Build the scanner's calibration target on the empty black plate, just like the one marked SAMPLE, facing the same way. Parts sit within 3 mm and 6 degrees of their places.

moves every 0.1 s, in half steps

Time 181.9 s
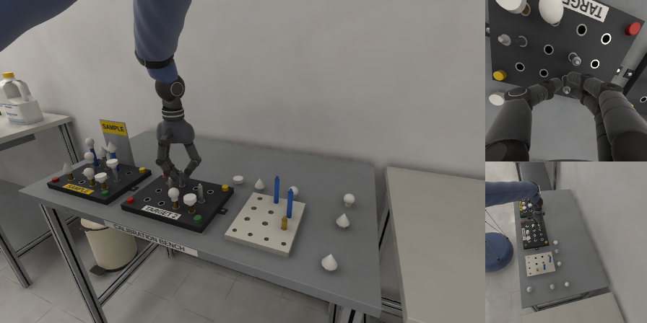C526 R449597428497600501401497516015t500479676i515513676m485520679e485458337

Ri500508501m500502499
Ri500504501
Rm500499500
R496484498i500501501
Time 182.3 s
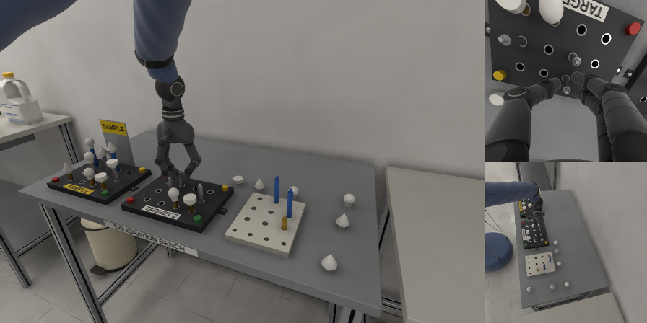C526 R449597428497600501401497516018t500479677i515519678m485520678e485458337

R498468500t500497500i500504500m500502500
R510448502t500490500i500511500m500510500
R526436504i500510500
R554450511m500507500
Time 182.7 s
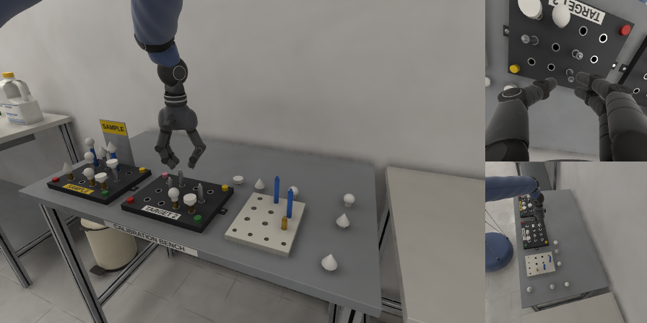C526 R453586429497600502401497516035t500470677i515528678m485528678e483453332

R580476517498500498500e504506492
R596498522
R598510522500500496500
R596516520500500496500
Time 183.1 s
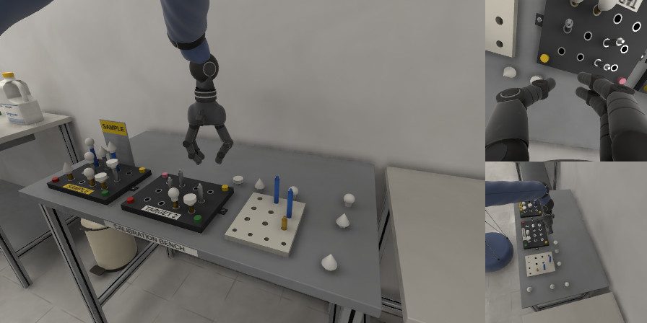C526 R474586433498600501401498516038t500469677i515530678m485530678e484455331

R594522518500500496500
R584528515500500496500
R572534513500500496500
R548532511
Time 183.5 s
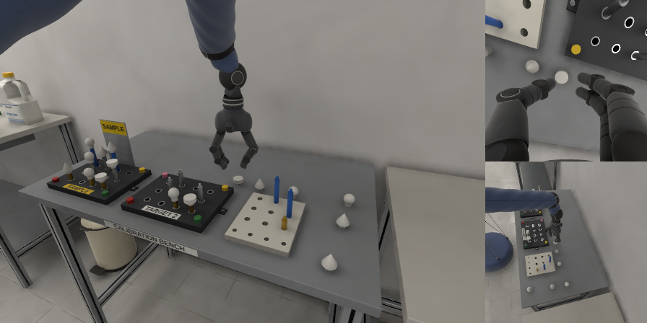C526 R492593437499600500401499516038t500469677i515530678m485530678e485459336

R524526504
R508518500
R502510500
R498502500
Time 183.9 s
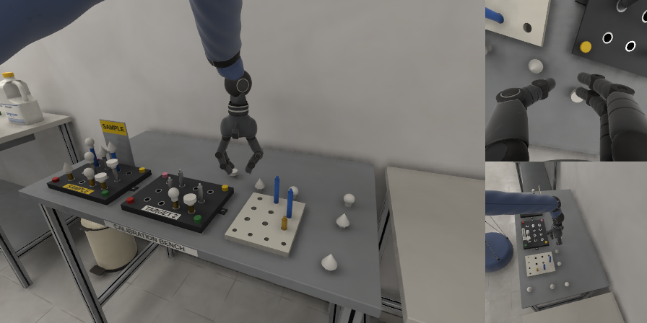C526 R495597437499600500401499516038t500469677i515530678m485530678e486461338

R496498500500500498500
hold
hold
R496484504
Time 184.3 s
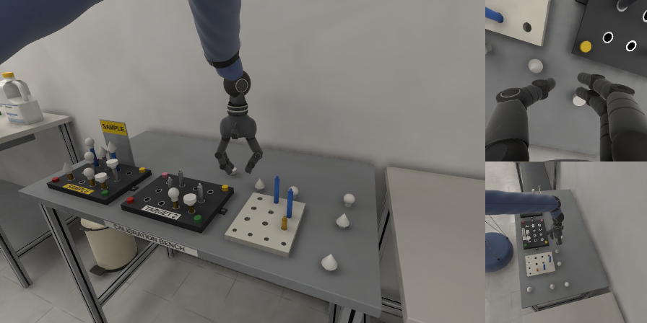C526 R494597437500600500401500516038t500469677i515530678m485530678e486461338

R494472512
R483474534e491500530
R475484556
R473498564
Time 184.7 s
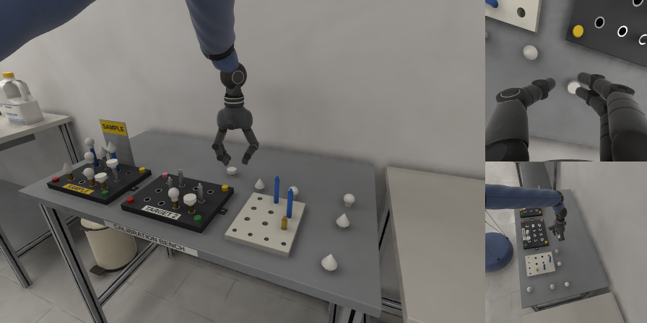C526 R491593446500600500401500516038t500469677i515530678m485530678e484460344

R475510558
R483514538
R488514520
R494510506
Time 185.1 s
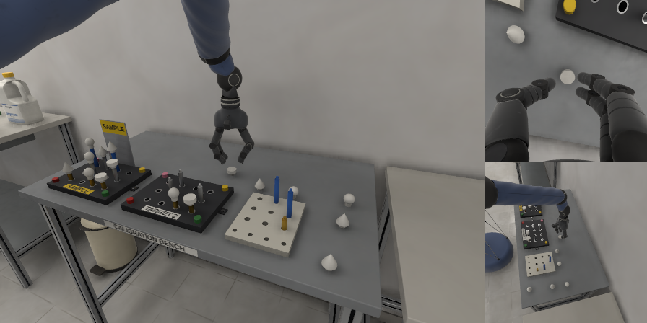C526 R488597454500600499401500516038t500469677i515530678m485530678e481462353

R496506500
hold
R498498500
hold
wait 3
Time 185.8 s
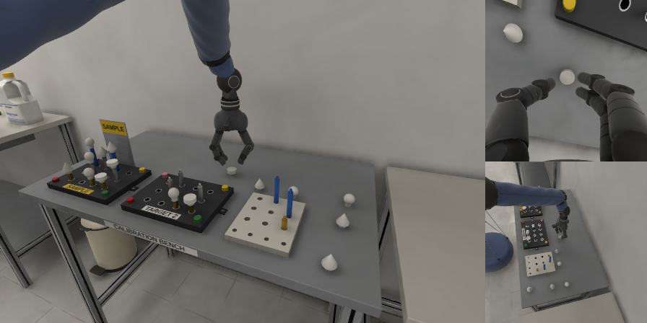C526 R488598454500600500401500516038t500469677i515530678m485530678e481462354

hold
R498494498
hold
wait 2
R496516500
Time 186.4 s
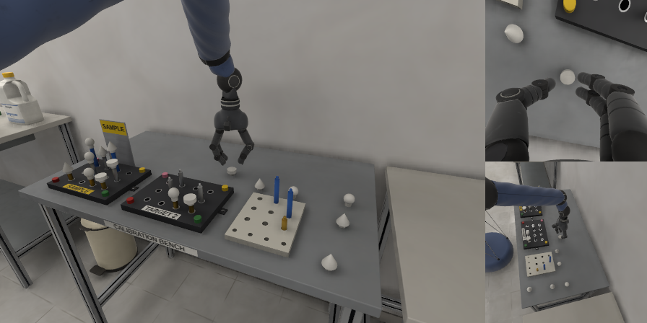C526 R488597454500600500401500516038t500469677i515530678m485530678e481462354

R496532498
R496538498
R498534498t500504500i500496500m500495500
R498522498t500505500i500495500
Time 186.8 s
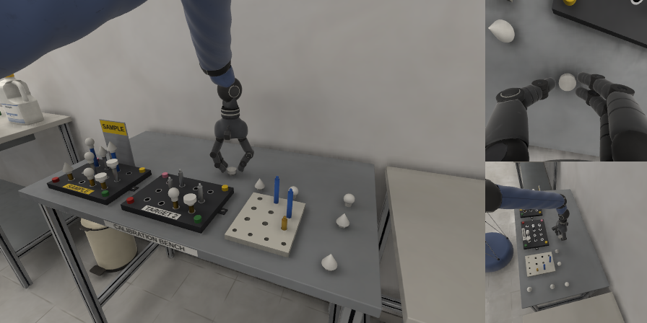C526 R488606454500600500401500516036t500470677i515529678m485529678e482466356

R496508500t500505500i500495500m500495500
R496502500t500505500i500495500m500494500
Rt500505500i500495500m500495500
Rt500500499i500495500m500499500
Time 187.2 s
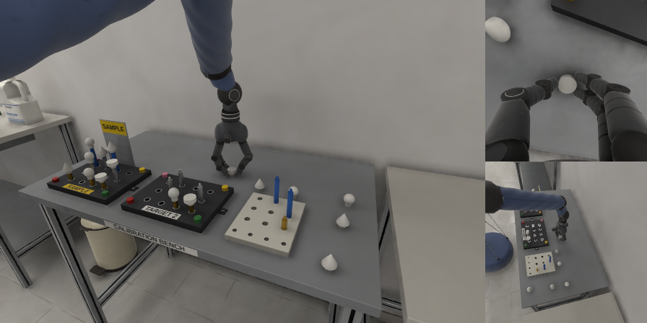C526 R488607454500600500401500516025t500475677i515523678m485523679e482467356

Rt500502499i500499499m500498499
Rt500505498i500497498m500495498
Rt500507498
Ri500497499
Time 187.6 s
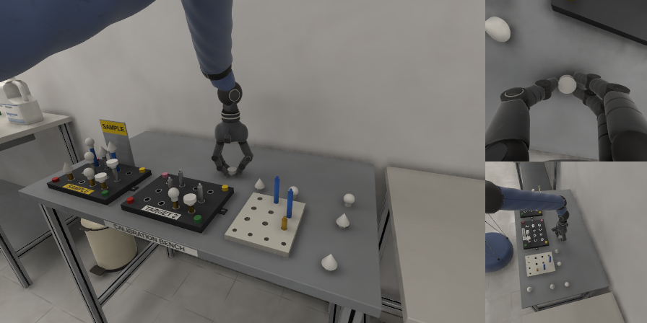C526 R488607454500600500401500516025t500475676i515522678m485523678e483467356

R496496498
hold
hold
R498480496t500506498i500496499m500495498
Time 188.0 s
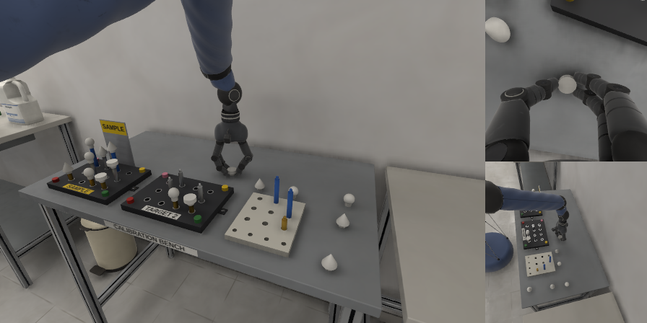C526 R488607454500600500401500516024t500476676i515522678m485523678e483467356

R494460490
R484444472
R475436450t500507498e509474446
R469436429m500494499
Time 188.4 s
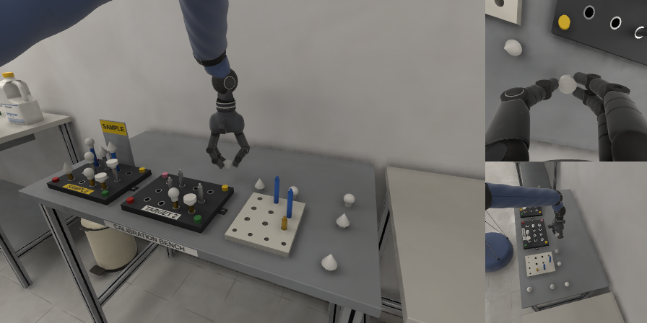C526 R485595446500600501401500516024t500476676i515522678m485523678e483461347

R463442419t500508498i500495499
R459450413m500493498
R460454411
R458458407
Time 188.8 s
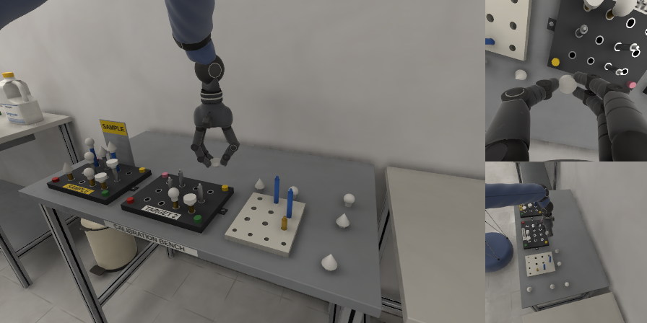C526 R476585427501600501401500516024t500476676i515522678m485523678e485455328

R458464407e513500414
R460476411
R465490421496500502500
R475506448
